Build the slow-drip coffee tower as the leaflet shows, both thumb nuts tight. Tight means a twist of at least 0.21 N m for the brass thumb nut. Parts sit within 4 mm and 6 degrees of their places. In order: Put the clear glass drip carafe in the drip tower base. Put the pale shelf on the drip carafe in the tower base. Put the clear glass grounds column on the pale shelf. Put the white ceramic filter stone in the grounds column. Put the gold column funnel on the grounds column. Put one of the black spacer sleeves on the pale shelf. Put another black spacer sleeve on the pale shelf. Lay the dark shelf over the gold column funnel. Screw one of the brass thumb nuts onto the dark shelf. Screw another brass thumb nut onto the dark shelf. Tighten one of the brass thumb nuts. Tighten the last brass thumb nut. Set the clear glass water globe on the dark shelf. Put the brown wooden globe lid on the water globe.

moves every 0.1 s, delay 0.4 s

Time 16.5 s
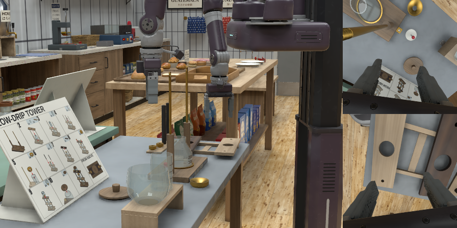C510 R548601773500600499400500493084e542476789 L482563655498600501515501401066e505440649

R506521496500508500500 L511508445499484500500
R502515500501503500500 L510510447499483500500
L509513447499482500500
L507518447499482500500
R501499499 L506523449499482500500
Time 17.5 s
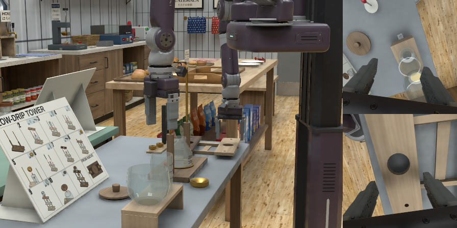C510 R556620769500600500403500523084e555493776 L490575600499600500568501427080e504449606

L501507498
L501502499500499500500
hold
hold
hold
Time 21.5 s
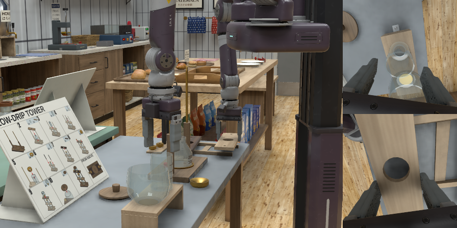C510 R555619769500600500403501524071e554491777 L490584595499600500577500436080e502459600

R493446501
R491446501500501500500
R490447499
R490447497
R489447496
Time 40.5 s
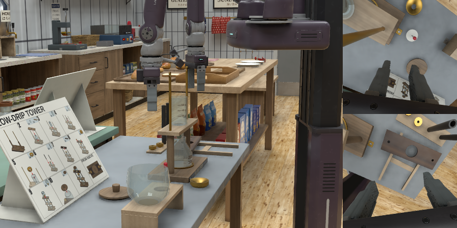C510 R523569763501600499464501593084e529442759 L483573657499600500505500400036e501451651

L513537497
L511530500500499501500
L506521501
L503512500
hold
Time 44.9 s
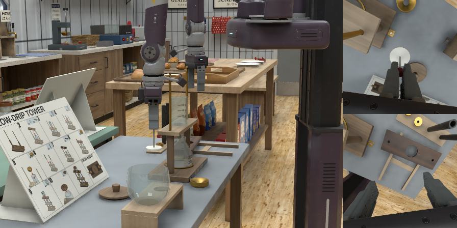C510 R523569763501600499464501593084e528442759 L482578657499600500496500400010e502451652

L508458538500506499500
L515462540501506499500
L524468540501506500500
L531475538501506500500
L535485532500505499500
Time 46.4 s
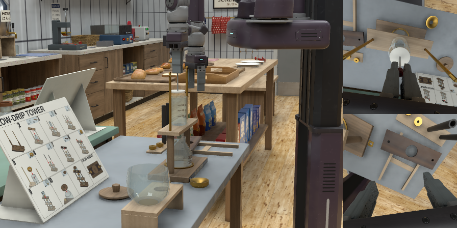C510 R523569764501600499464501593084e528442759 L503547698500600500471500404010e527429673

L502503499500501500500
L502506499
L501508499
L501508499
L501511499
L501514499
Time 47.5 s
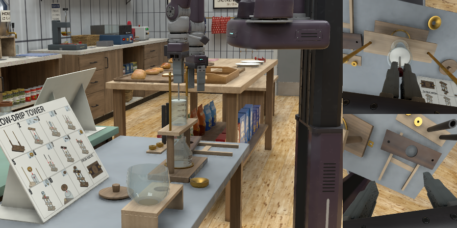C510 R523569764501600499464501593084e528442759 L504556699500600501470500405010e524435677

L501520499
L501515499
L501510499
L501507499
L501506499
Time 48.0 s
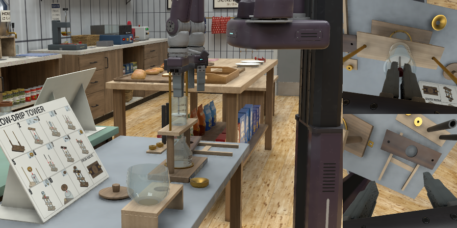C510 R522569764501600499464501593084e528442759 L504568699500600500470500405010e521445680

hold
L501501499
hold
hold
L501499499
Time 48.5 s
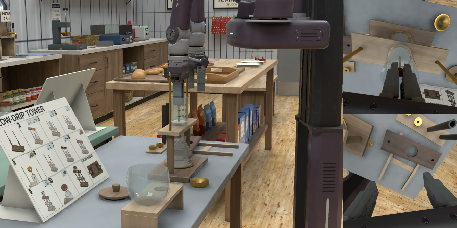C510 R523569764501600499464501593084e528442759 L504572699500600501470500405010e520449681

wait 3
L501499499500500500510
L501499499500500500507
hold
hold
R501497497500499500500 L501496499
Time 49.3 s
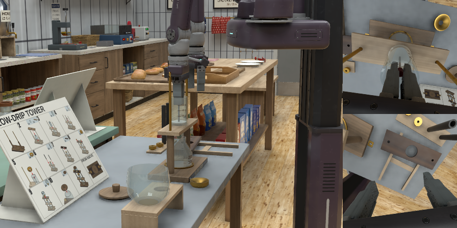C510 R523569764501600499464501593084e528442759 L504572699500600501470501405011e520449681

R502492491500497500500 L501489499
R502485484500494500500 L500481499
R501477476500490500500 L500478498
R500470470500487500500 L498479498
R499464465500486500500 L495482497500501500500
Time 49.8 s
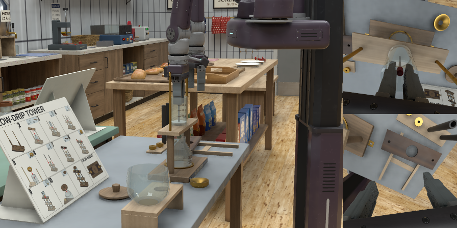C510 R523568762501600499462501593084e529441757 L504570699500600501470500405017e521447681

R498461462499484500500 L491485496
R497462459499483500500 L486486495
R497465456499484500500 L480487491499498500500
R497469453499484499500 L472490485499497500500
R498475455499486499500 L469493480
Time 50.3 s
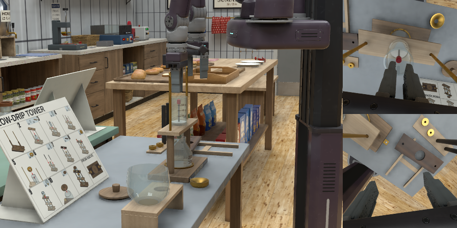C510 R522551747501600500442500581084e529424743 L501560698499600501469501405017e522439677

R499485465499489500500 L475497480500498501500
R500491473498492500500 L482500482499498501500
R501494478498494500500 L486501484
R500494479499494500500 L486501485499499501500
R500495474499493500500e505497481 L484502481
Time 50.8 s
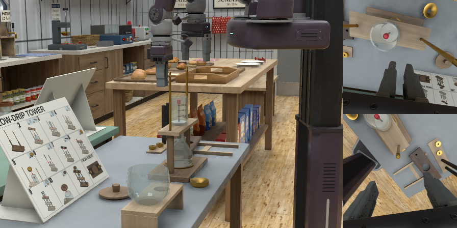C510 R521537725501600501422500563084e528410725 L487555690500600500473500404017e516438670

R500498461499490500500e502500472 L479506468499499500500
R501503450500486499500e504505464 L476509455
R501510444500484499500 L479510448499499501500
R501517447500484500497 L484510446
R501523450499485501500 L489508445498501501500
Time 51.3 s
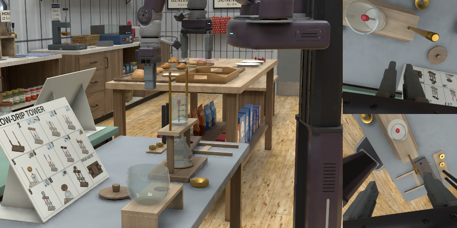C510 R521536712501600500414500552084e528409714 L478557679499600499475499403017e509440663

R501528453499485501500 L492509445498503501500
R501533457499485500500 L495509444498504501500
R501537460499485500500 L498508443498504501517
R501540464499485500500 L501507443498504501500
R500543467499485501500 L502507443497505501500
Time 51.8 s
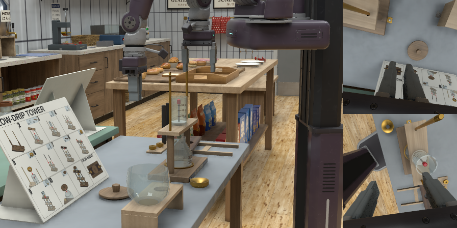C510 R522548686501600501403501525081e526421690 L469563650499600497474497404017e501444646

R500546471498485501500 L504507444497506501500
R500547474499485500500 L504506444498507501500
R499548478499485500500 L505505444498508501500
R499550481498485501500 L506505444497510501500
R499552484498486501500 L506506444497511501500
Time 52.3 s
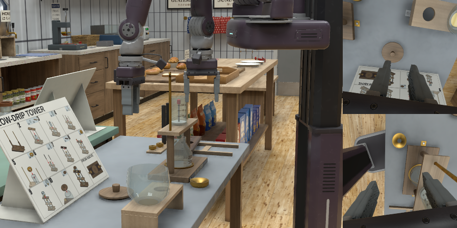C510 R523571668501600502400501498081e526444672 L468567619497600495465494406034e499447626

R498552487499486501500 L506507444497512501500
R497552491499486500500 L505508444497514502500
R497550493499486501500 L504511446497515502500
R497544496499488501500e505547508 L502515450497516501500e503511481
R497536498499491501500 L501519456497517501500
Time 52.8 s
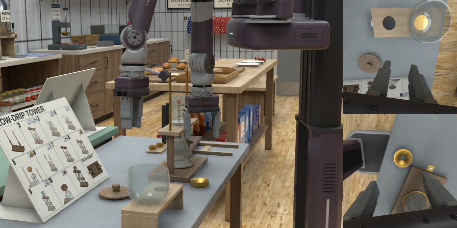C510 R522598658501600502404502471081e526471665 L471571589494600493449491415034e502451605

R498525501499495500500 L501522467498516502500
R500516501 L501523479499514502500
R500508501 L501520490499509501500
R501502501499500501500 L501514497499504501500
L500506500
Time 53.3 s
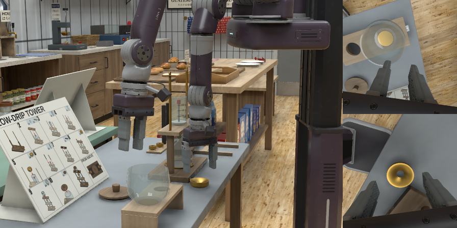C510 R520620656501600502411502454081e527494667 L472580564490599492427487433034e505462588

hold
hold
R500500501 L501499501
hold
L501499502
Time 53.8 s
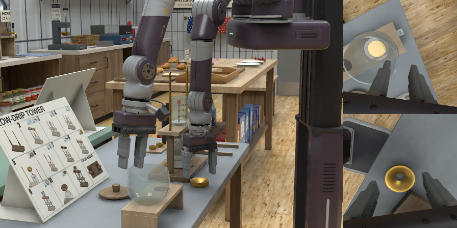C510 R520622656501600501411501454081e527496667 L472587561488599492421486440034e506469586

R501499501
L501498502
hold
hold
hold
hold
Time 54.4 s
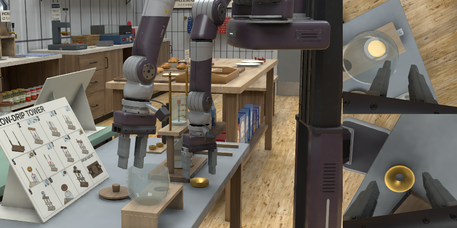C510 R520622656501600501411501454081e527496667 L472587561488599492421486440034e506469586

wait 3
R501503501
R501507501
R501509501
R501509501
R503510503500499500500
R501499501500500500500
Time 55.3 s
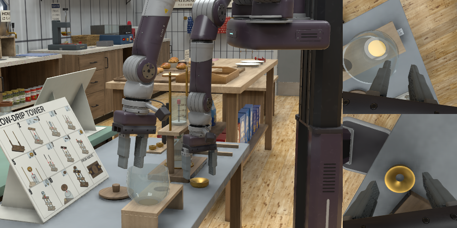C510 R520624656501600501411501454081e528498667 L472587561488599492421486440034e506469586

hold
hold
hold
hold
hold
R501498501
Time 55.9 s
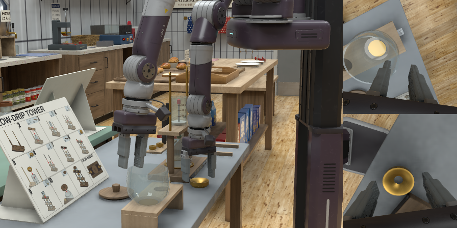C510 R520624655500600501411501454081e527499668 L472587561488599492421486440034e506469586

R501494501
R501489501
R501488501
R501490501
R501494501
R500497500
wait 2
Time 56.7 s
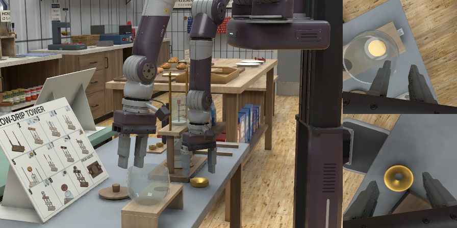C510 R520620655500600501411501454081e527494667 L472587561488599492421486440034e506469586

R501499501
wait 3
R501505502
R502511502
R502513502
R502513502500499500500
R501512502
R501499501500500500500
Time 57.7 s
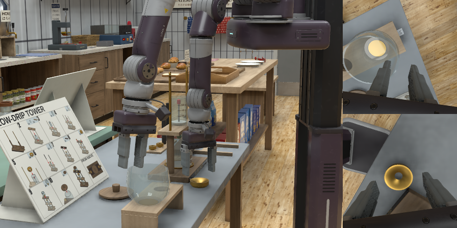C510 R520621656501600501411501454081e527496667 L472587561488599492421486440034e506469586

hold
hold
hold
hold
hold
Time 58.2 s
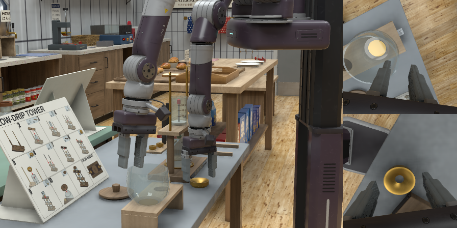C510 R520624656501600501411501454081e527498668 L472587561488599492421486440034e506469586

R501498501
R501494501
R501489501
R501488501
R501490501
R501494501
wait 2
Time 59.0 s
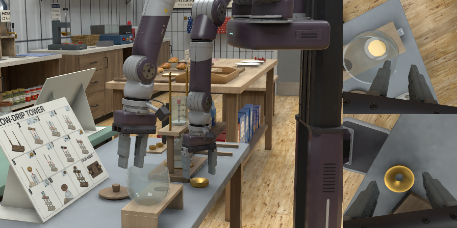C510 R520621656500600501411501454081e527495667 L472587561488599492421486440034e506469586

hold
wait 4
R501505501
R501510501
R501512501
R501513501
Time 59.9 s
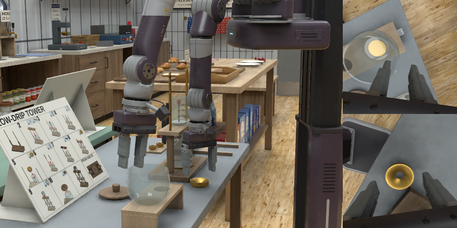C510 R520620656501600501411501454081e527493667 L472587561488599492421486440034e506469586

R501513501
R501499501
hold
hold
hold
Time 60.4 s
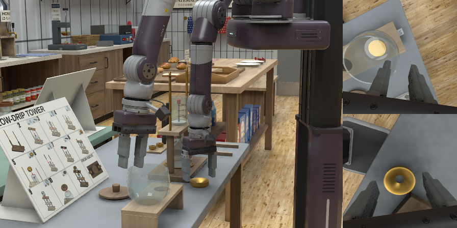C510 R520624656501600501411501454081e528498667 L472587561488599492421486440034e506469586

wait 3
R501494501
R501489501
R501488501
R501490501
R501494501
hold
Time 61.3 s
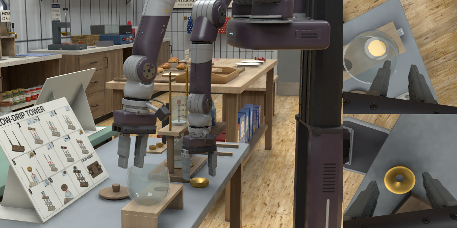C510 R520622656500600501411501454081e527496667 L472587561488599492421486440034e506469586

R501499501
hold
hold
hold
hold
hold
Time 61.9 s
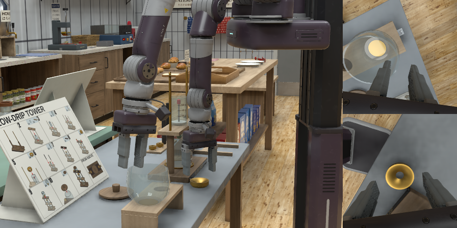C510 R520619656501600501411501454081e527493667 L472587561488599492421486440034e506469586

R501505501
R501511501
R501513501
R501512501
R501511501
R501499501
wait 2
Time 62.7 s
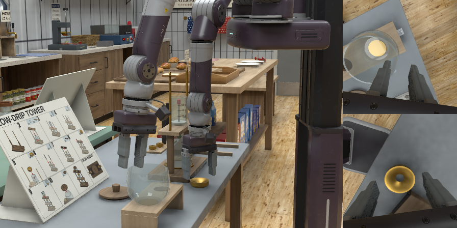C510 R520624656501600501411501454081e528498667 L472587561488599492421486440034e506469586

hold
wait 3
R502494502
R502489502
R500488500
R500490500
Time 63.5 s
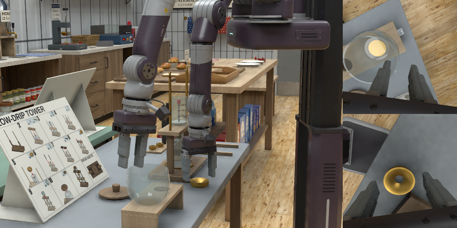C510 R520624656501600501411501454081e528498668 L472587561488599492421486440034e506469586

R501494501
hold
R501499501
hold
hold
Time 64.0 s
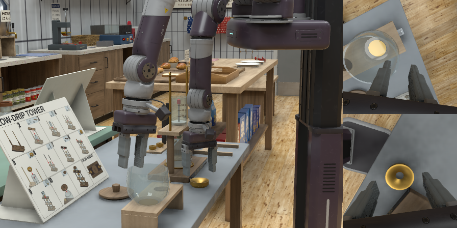C510 R520619656500600501411501454081e527493667 L472587561488599492421486440034e506469586

Re498500497
hold
hold
R501505501
R501511501
R501513501
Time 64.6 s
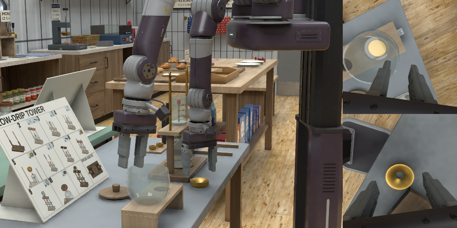C510 R520619656501600501411501454081e527493666 L472587561488599492421486440034e506469586

R501513501
R501512501
R500510501
R501499501
hold
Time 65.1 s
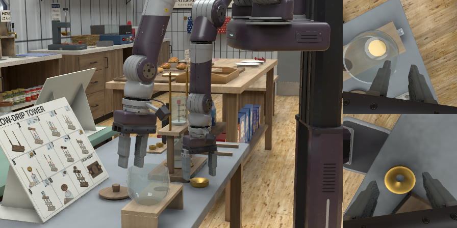C510 R520625656501600501411501454081e527499667 L472587561488599492421486440034e506469586

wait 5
R501498501
R501492501
R500486500
R501484501
R501486501
R501491501
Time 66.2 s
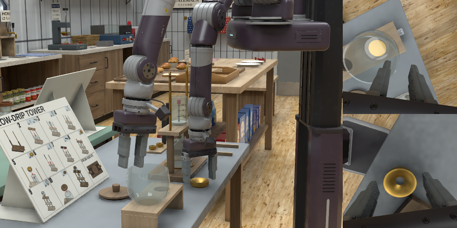C510 R521626656501600501411501454081e527499667 L472587561488599492421486440034e506469586

hold
hold
hold
hold
hold
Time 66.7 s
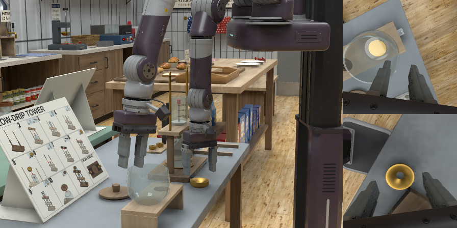C510 R520619656500600501411501454081e527493666 L472587561488599492421486440034e506469586

hold
R501504500
R500508500
R500509501
R501509501
R501510501
R501510501
R500508500
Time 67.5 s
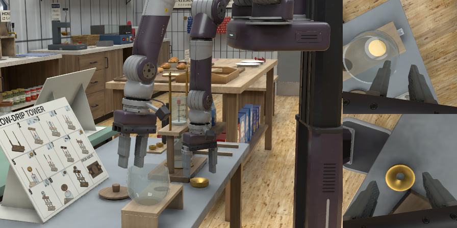C510 R520622656501600501411501454081e527496666 L472587561488599492421486440034e506469586

R501507501500499500500
R501499501500500500500
hold
hold
hold
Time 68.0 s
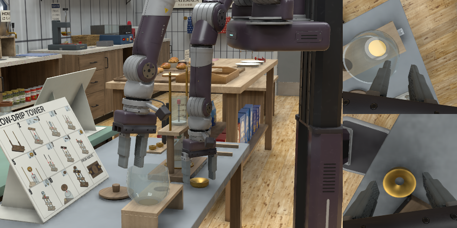C510 R520626656501600501411501454081e527500667 L472587561488599492421485440034e506469586

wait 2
R500498500
R500492500
R501485501
R501484501
R501486501
R501492501
hold
R501499501
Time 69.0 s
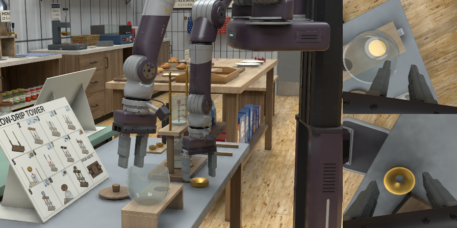C510 R520622656501600501411501454081e527495666 L472587561488599492421486440034e506469586

hold
hold
R501502501 L501498501
R501507501e500508500 Le501501501
R500512501e499512499 Le502502501
R500514501e499514499 Le502502501
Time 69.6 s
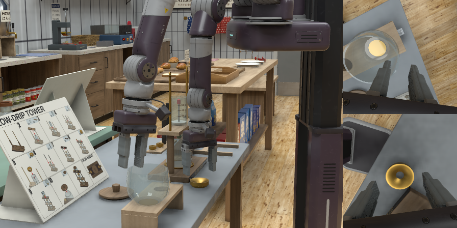C510 R520619656501600501411501454081e527493666 L472587561488599492421486440034e506469586

R501513500e500514500 Le502502501
R501512500e501512500 L501499501e502503501
R501508501e500509500 Le501503501
hold
hold
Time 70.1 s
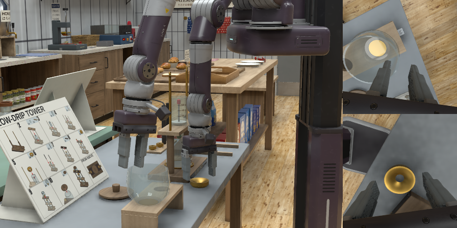C510 R520625656501600501411501454081e527499666 L472587561488599492421485440034e506469587

hold
hold
R501500501500500500470
hold
hold
hold
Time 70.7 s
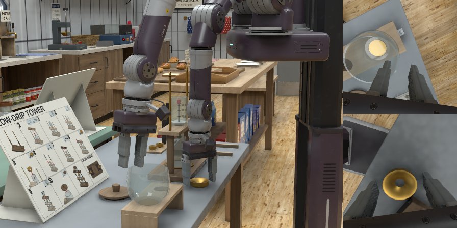C510 R520628656501600501411501454081e527502666 L472587561488599492421486440034e507470587

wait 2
R501499501500500500490
R501496501e500497500 L501500501e499502499
R500491500e500492500 Le499501499
R500486500e500488500 Le498500498
R501484501e501486500 L501499501e498499498
R501484501e501486500 L501498501e498499498
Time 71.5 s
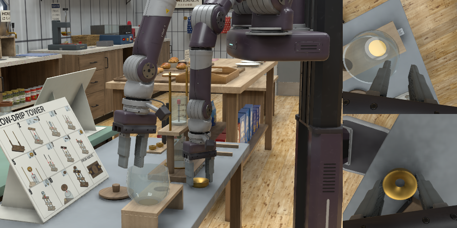C510 R520627656501600501411502454059e527501666 L472587561488599492421486440034e507470587

R501487501e500489500 Le499499499
R501491501e500493500 L501498501e500500499
R501496501e500497499
Re500500500 Le500500500
hold
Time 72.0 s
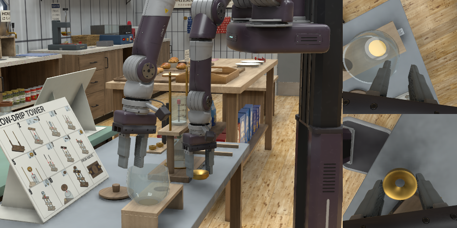C510 R520620656501600501411501454059e527494666 L472587561488599492421486440034e506469586

hold
hold
R501492503500499500500
R502484505500497500500
R503476507500496501500
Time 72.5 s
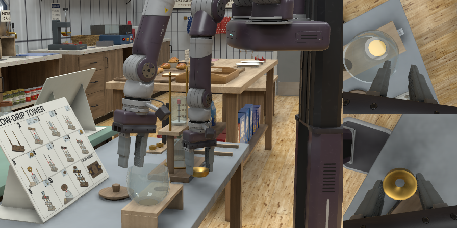C510 R520619656501600501411502454059e527493666 L472587561488599492421486440034e506469586

R504469509500495500500
R505461512500494500500
R505454515500492500500
R504451517501491500500e505452517
R502450519501491500500
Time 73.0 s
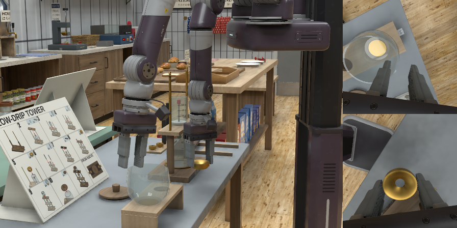C510 R521610658500600501414501449059e526483666 L472587561488599492421486440034e506469586

R501451521501492500500
R499452522501492500500
R496452523501491500500
R493454526501491500500
R489456529501491500500
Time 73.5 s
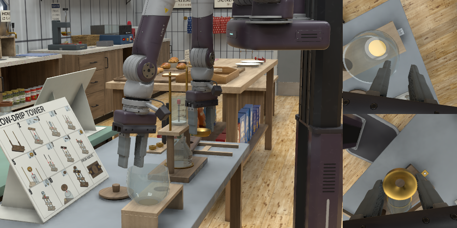C510 R522584667500600500423500437059e527458674 L472587561488599492421486440034e506469586

R486460532502491499500
R483468533502492499500
R481478532501493500500
R480488530500493500500
R480496527501494500500
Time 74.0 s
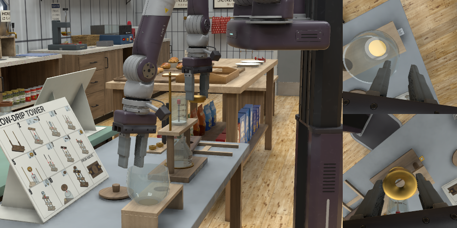C510 R518561681500600500434500424059e524434688 L472587561488599492421486440034e506469586

R482505522501495500500
R486511517501495501500
R492514510
R496512505500498501500
R498507502
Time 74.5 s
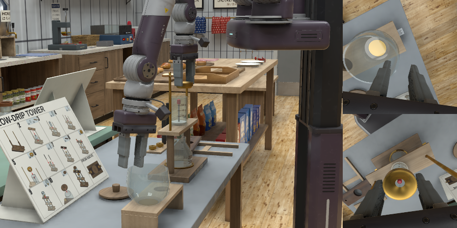C510 R508556695501600500444500417059e515429699 L472587561488599492421486440034e506469586

R500502501500500500500
hold
hold
R501502502
R501504502
